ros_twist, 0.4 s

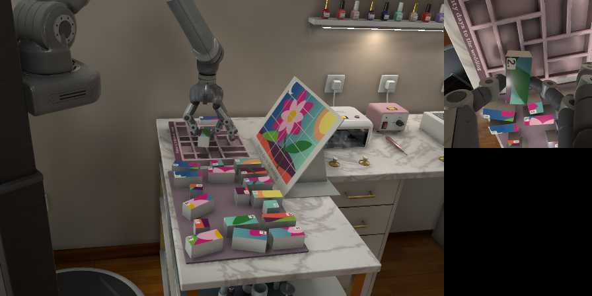R 543 -82 111, 0 0 -100, 67 -74 0, 33, tips 0 -30 176, 30 103 173, 0 26 178, -30 96 175. Base. Camera -403 -1050 717, 66 61 -44, 70 -71 6

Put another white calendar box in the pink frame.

twist: {linear: {x: 0.045, y: 0.084, z: -0.043}, angular: {x: 0.05, y: -0.04, z: 0.52}}
gripper: {position: 0.018}
thumb: {thumb_x: 0.000, thumb_y: 0.000, thumb_z: 0.000}
index: {index_x: 0.000, index_y: 0.000, index_z: 0.000}
middle: {middle_x: 0.000, middle_y: 0.000, middle_z: 0.000}
ring: {ring_x: 0.000, ring_y: 0.000, ring_z: 0.000}
cmd_vel: {linear: {x: 0.000, y: 0.000}, angular: {z: 0.000}}
